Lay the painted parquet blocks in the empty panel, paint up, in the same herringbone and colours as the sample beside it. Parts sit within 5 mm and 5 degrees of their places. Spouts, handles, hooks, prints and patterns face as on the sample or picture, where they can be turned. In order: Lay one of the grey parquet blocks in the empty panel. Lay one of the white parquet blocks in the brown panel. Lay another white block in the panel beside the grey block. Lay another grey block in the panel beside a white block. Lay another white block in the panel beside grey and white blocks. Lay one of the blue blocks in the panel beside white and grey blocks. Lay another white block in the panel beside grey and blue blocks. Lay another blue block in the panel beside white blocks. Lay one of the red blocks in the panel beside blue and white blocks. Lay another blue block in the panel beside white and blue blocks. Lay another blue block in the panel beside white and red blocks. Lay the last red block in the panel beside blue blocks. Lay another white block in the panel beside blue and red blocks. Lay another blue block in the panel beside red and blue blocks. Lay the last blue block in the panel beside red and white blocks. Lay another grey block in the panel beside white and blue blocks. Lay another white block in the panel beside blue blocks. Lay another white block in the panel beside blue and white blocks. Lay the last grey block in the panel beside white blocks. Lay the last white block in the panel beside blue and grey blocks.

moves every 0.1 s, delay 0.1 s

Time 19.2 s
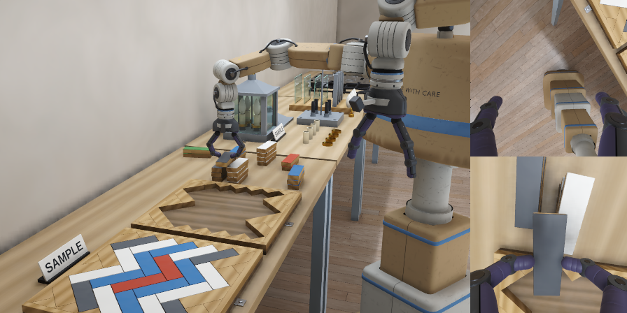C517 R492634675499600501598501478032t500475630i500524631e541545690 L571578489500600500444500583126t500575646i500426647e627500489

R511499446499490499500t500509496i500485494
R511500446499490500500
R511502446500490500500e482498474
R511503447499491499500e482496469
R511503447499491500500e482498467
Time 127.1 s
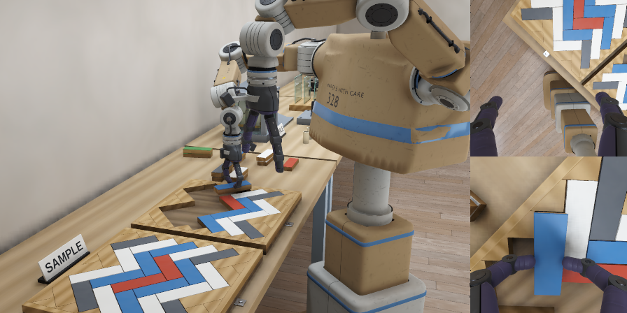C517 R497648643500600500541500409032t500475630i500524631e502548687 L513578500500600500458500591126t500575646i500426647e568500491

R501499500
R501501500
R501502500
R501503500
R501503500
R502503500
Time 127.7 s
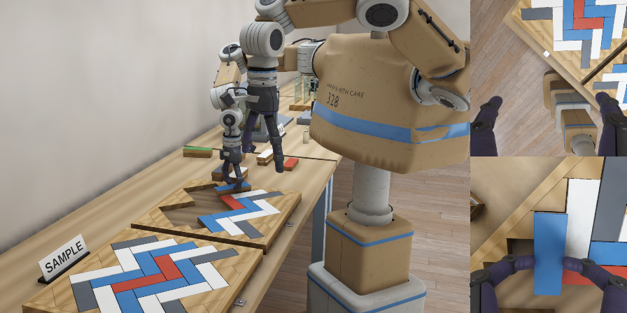C517 R497649643501600500541500409032t500475630i500524631e501549687 L513578500500600500458500591126t500575646i500426647e568500491

R502503500
R502503500
R502503499
R502503499
R502503500
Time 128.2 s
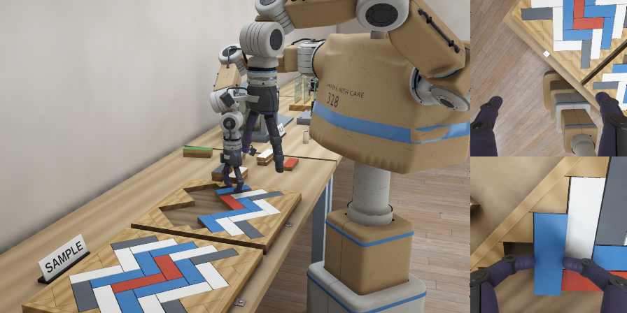C517 R497652643501600500541500409032t500475630i500524631e501550686 L513578500500600500458500591126t500575646i500426647e568500491

R502501500
hold
hold
Rt500505498i500492498
Rt500501500i500499500
Rt500498500i500502500
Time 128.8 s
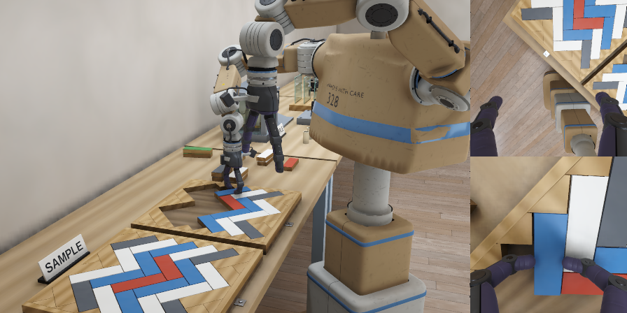C517 R498653643501600500541500409032t500475631i500524631e501551686 L513578500500600500458500591126t500575646i500426647e568500491

Rt500495500i500505500
Rt500493500i500507500
Rt500495500i500506500
Ri500505500
hold
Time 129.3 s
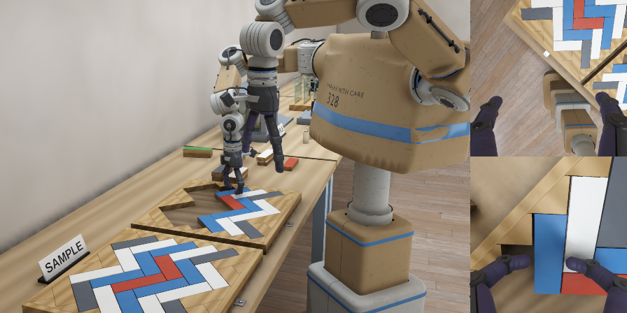C517 R498653643501600500541500409045t500469631i500530631e501551686 L513578500500600500458500591126t500575646i500426647e568500491

R501496500
R502491501
R505487507500499501500i500499500
R509484516500497501500
R514485527500494500500
R519490539500491500500
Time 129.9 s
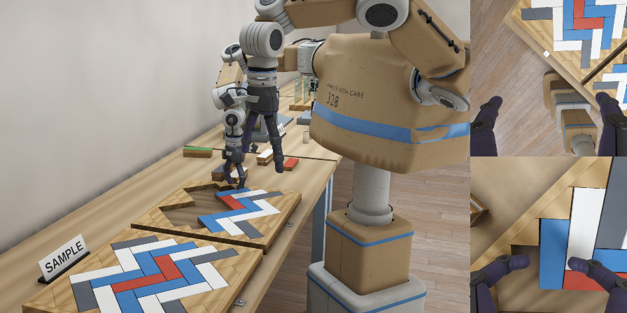C517 R499648646500600500543500410046t500468631i500531631e505549691 L513578500500600500458500591126t500575646i500426647e568500491

R523495545501489500500
R525497547501489500500
R525498545500490500500
R526499545500489500500
R528499545501489500500e561500521
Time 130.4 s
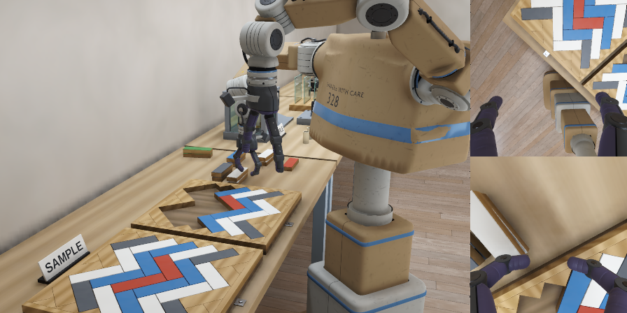C517 R511646670500600499559500419046t500468631i500531631e531548712 L513578500500600500458500591126t500575646i500426647e568500491

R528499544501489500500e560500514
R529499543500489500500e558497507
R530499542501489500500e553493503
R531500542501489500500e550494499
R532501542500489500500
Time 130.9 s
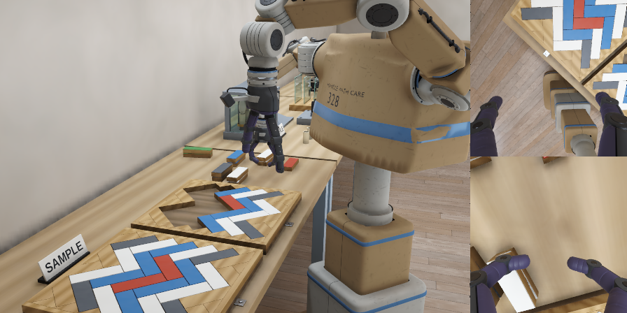C517 R527646694500600500575500434046t500468631i500531631e565546718 L513578500500600500458500591126t500575646i500426647e568500491

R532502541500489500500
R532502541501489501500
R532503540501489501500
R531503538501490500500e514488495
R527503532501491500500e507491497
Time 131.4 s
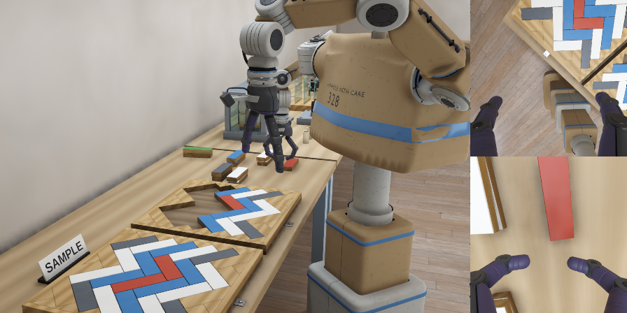C517 R545648717500600499587500450046t500468631i500531631e585541714 L513578500500600500458500591126t500575646i500426647e568500491

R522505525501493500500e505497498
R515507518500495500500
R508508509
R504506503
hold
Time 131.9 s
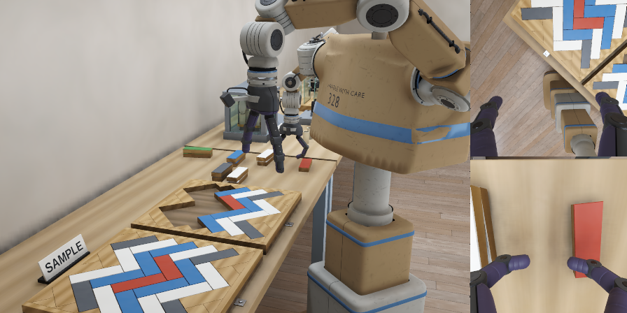C517 R555652730500600499592499460046t500468631i500531631e587540714 L513578500500600500458500591126t500575646i500426647e568501491

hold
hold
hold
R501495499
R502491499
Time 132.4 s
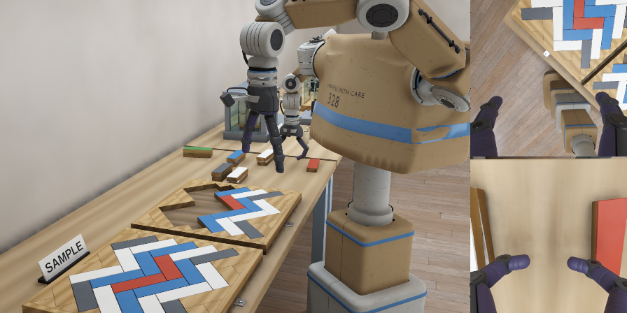C517 R555652730500600500592500460046t500468631i500531631e587540714 L513578500500600500458500591126t500575646i500426647e568501491

R507488500e503486498
R510487501500499501500e501482498
R510490501e498486499
R508495501e499490499
R505498500
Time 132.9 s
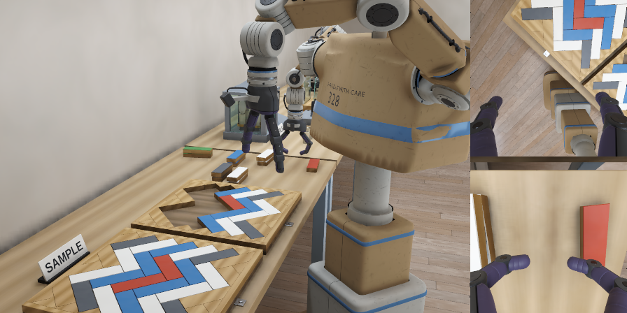C517 R558647730500600500592500461046t500468631i500531631e588534713 L513578500500600500458500591126t500575646i500426647e568500491

hold
hold
hold
B502501495
B509504481
B517507463
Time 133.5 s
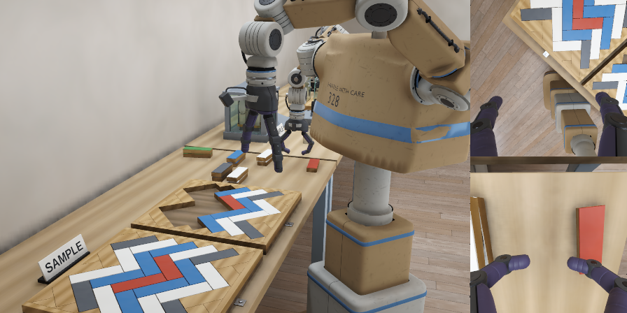C517 R561648730500600500592500460046t500468631i500531631e588533712 L511577501500600500460500591126t500575646i500426647e567501491

R499497498 B522509452
B522509450
B518507459
B511505475
hold
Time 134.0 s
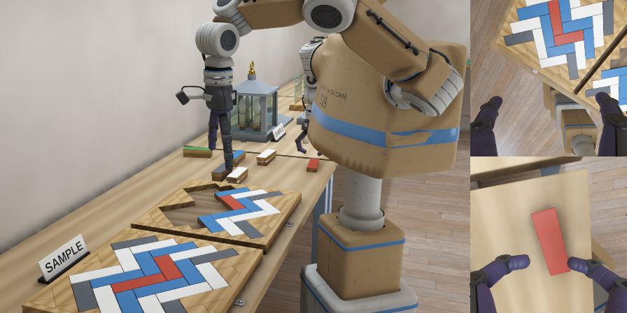C517 R576647726500600500584500446046t500468631i500531631e601532704 L490578507501600500475500597126t500575646i500426647e544501489

hold
hold
hold
hold
hold
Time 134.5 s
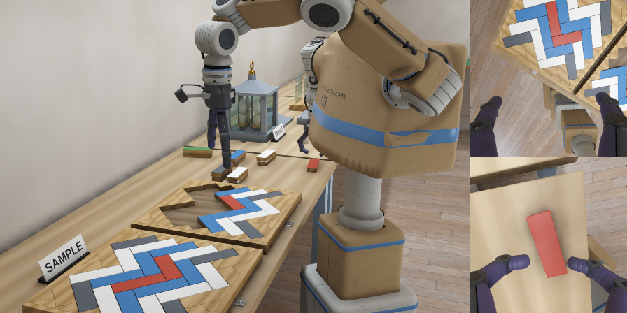C517 R577647726500600500584500445046t500468631i500531631e602532703 L490578508500600500475500597126t500575646i500426647e542501489

hold
hold
R501500499500498500500
R501501499500496500500e494497503
R501502500500494500500e489494505
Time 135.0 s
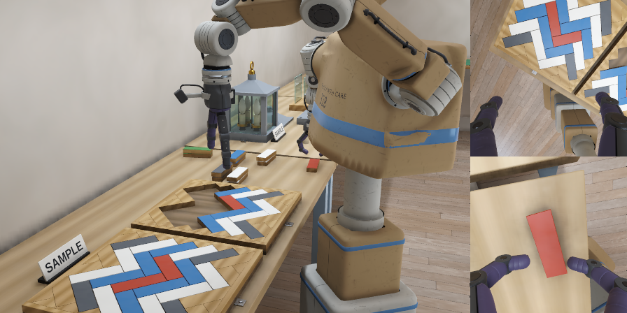C517 R577648726500600500585500447046t500468631i500531631e602533703 L490578508500600500475500597126t500575646i500426647e543501489

R501504500500491500500
R501506499500488500500
R501506500501486500500
R502505500501487500500
R502504500500490500500
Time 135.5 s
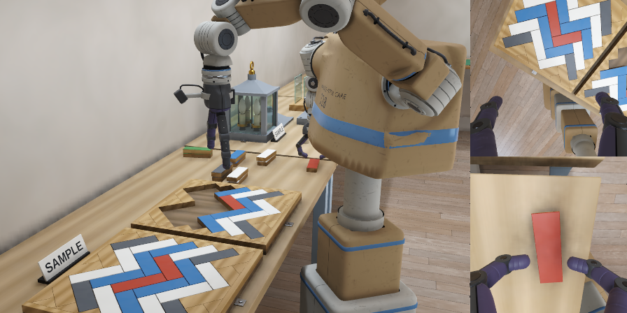C517 R577651726500600500594500466046t500468631i500531631e597532706 L490578508500600500475500597126t500575646i500426647e543501489

R501503499500494500500
R501501499500496501500
hold
hold
hold
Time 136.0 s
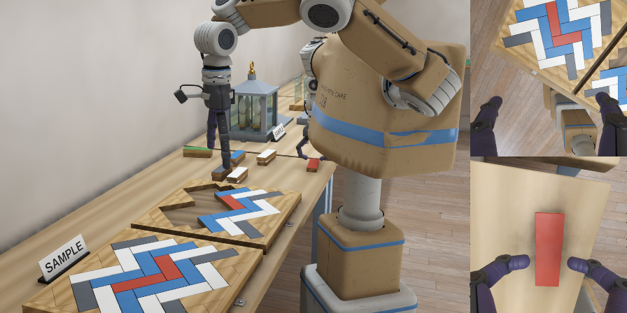C517 R577653726500600500597500475046t500468631i500531631e597533706 L490578508500600500475500597126t500575646i500426647e543501489

R500504499
R500510499
R501510500
R501507500
R502503499
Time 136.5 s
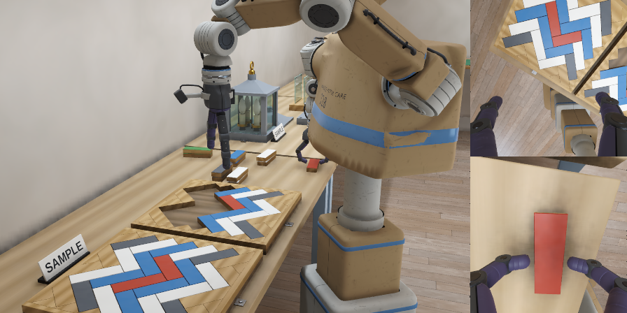C517 R577657726500600500597500474046t500468631i500531631e596536707 L490578508500600500475500597126t500575646i500426647e543501489

R501500499
hold
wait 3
Rt500503500i500495500
hold
Ri500495500
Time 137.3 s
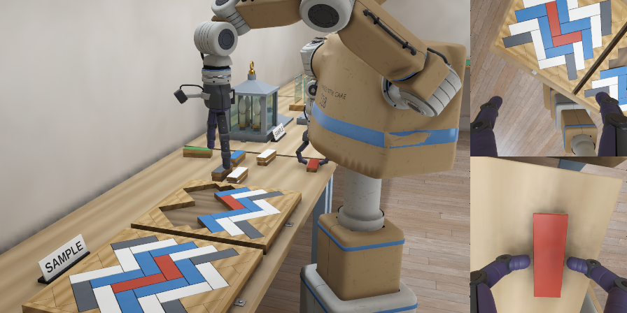C517 R577657726500600500597500474042t500470631i500529631e596537707 L490578508500600500475500597126t500575646i500426647e543501489

Rt500506500i500495500
Ri500495500
Ri500495500
Rt500500498i500496498
Rt500501498i500494497
R500497498t500503498i500493497
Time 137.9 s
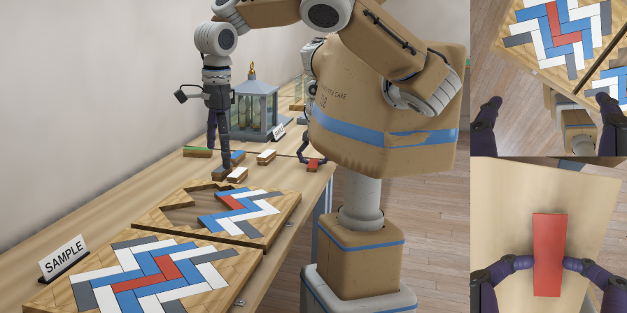C517 R577657726500600500597500474034t500474630i500524631e596537707 L490578507500600500475500597126t500575646i500426647e543501489

R498492497i500495498
R492488493500502500500t500504499i500495499
R483487485500504500500t500505498i500494498
R472488478500506500500i500493498e492496503
R463489472500508500500t500506498i500491497e488500505
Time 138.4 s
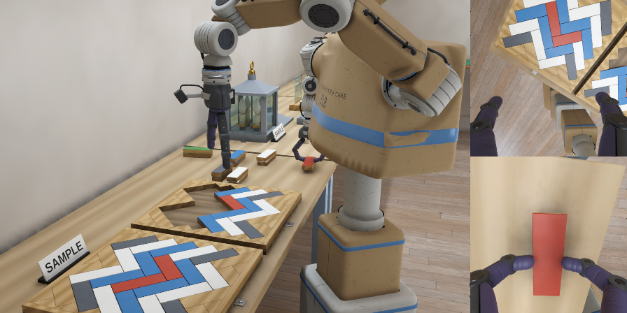C517 R571653721500600500596500470033t500474630i500523630e595534707 L490578508500600500475500597126t500575646i500426647e543501489

R459490469500508500500e483504507
R459490468500508500500t500507497i500489495
R458490467500508500500
R458490467499509500500t500508497i500487495
R458490467499509500500e463512509
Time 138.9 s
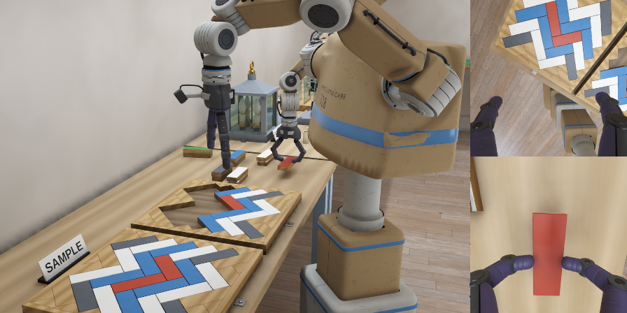C517 R547648705500600501590500456032t500474630i500523631e584535711 L490578508500600500475500597126t500575646i500426647e543501489

R459490465500509500500t500510496i500485493e459514507
R461491463500509500500e452514504
R464493463500509500500e451516501
R464494460500509500500
R465496458500509500500
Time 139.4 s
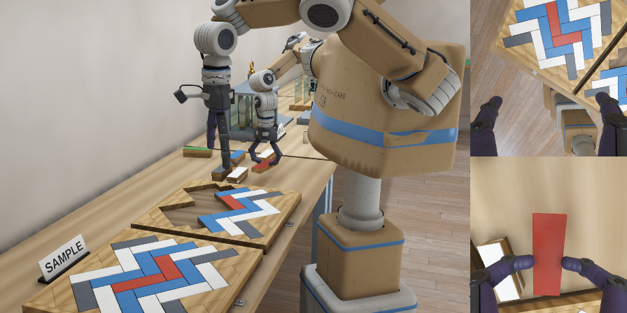C517 R525644685500600500581500442032t500474631i500523631e561542715 L490578508500600500475500597126t500575646i500426647e543500489

R469498456500509500500
R471498455499509500500
R473499454499509500500
R475499453500509500500
R477498450500509501500
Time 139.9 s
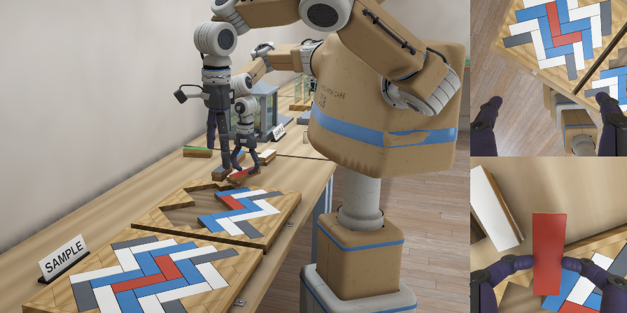C517 R507644661501600500570499429032t500474631i500523631e529550706 L490578508500600500475500597126t500575646i500426647e543500489

R480498449500509501500e454506459
R482499450500509500500e457499455
R481498449500509500500e461495452
R481498448499509500500e467495450
R482498449499509500500
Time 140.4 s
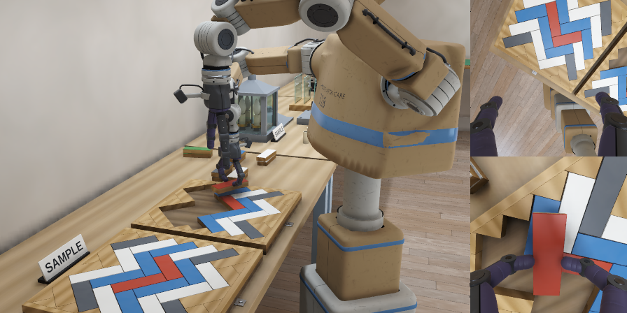C517 R495644633501600500557500418032t500474631i500523631e504551683 L490578507500600500475500597126t500575646i500426647e543500489

R483498450500508501500e478498448
R483499451500508501500e482495447
R485500457499507501500
R487502464499506500500
R492505476500504500500
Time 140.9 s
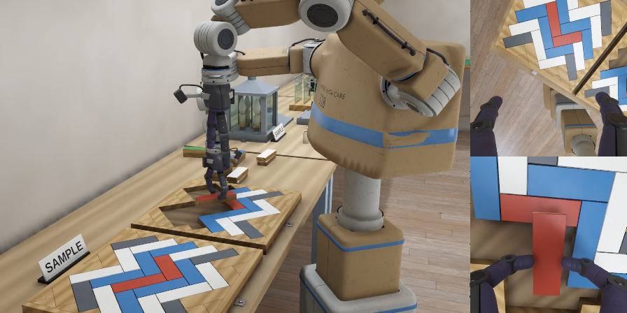C517 R484645608500600500544500410032t500474631i500523631e493550657 L490578507500600500475500597126t500575646i500426647e543500489

R497507488500502501500
R500506496
hold
hold
hold
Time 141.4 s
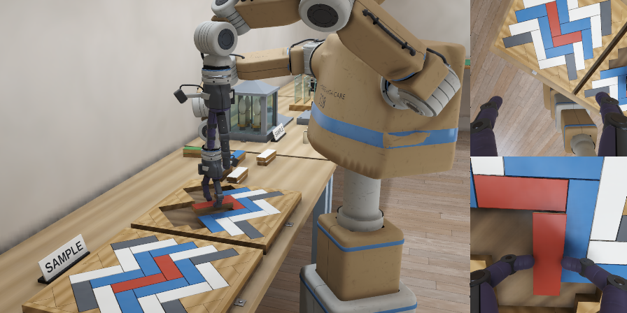C517 R482648603500600500542500409032t500474631i500523631e492553649 L490578507500600500475500597126t500575646i500426647e543500489

hold
hold
R501498501
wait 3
R502500500
R502502500
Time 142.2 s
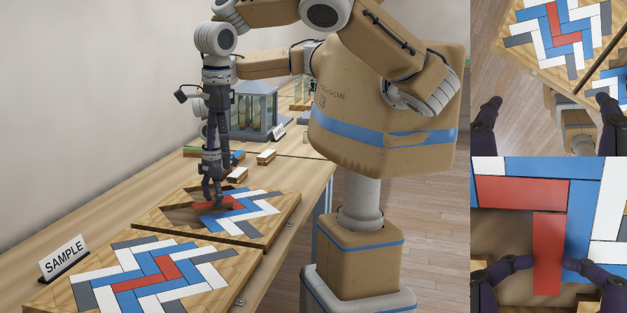C517 R482648603500600500542500409032t500474631i500523631e492553649 L490578507500600500475500597126t500575646i500426647e543500489

R502503499
R502504499
R502504500
R501503500
R501503499
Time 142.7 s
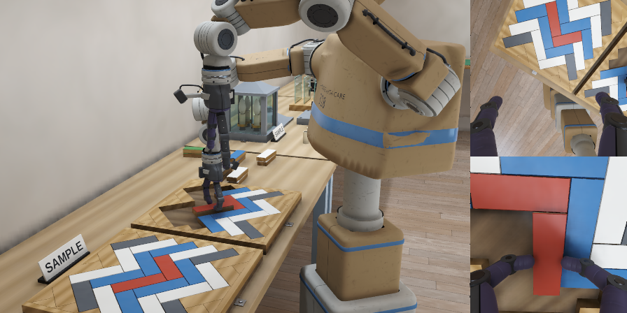C517 R483650603500600500542500409032t500474631i500523631e492554649 L490578507500600500475500597126t500575646i500426647e543500489

R502503499
R502503500
R502503500500501500500
R502502500
R502500500
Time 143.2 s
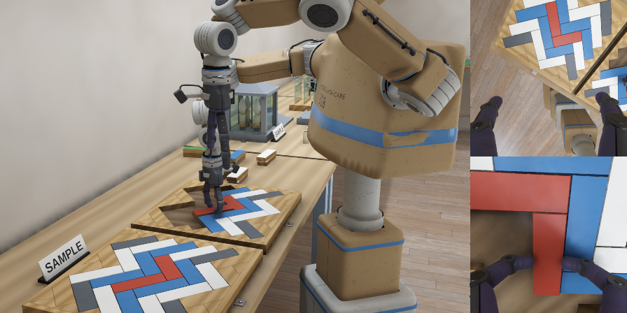C517 R483653603500600500541500409032t500474631i500523631e492556648 L490578507500600500475500597126t500575646i500426647e543500489

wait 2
Rt500505498i500492497
Rt500500499i500499500
Rt500498500i500502500
Rt500495500i500505500
Rt500494500i500509500
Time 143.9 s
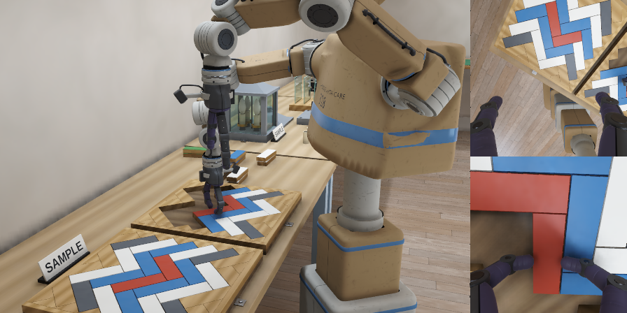C517 R483653603500600500541500409033t500473631i500523631e492556648 L490578507500600500475500597126t500575646i500426647e543500489

Rt500496500i500509500
Ri500508500
hold
R501496500t500501499i500504500
R502491501
